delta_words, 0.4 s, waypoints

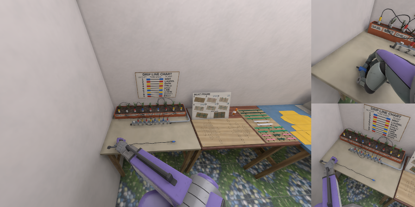R -349 897 468, -42 91 -4, -11 0 99, 0, tips 19 36 104, 19 58 103, 7 32 75, -8 28 68, -16 30 59. Base. Camera 893, 0 64 76, 100 0 0

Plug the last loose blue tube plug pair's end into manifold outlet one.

R right 2 up 25 away 6 ccw 1 tipright 2 open 1t500514490i502487492m500499495r500500495l500501497 B500500500
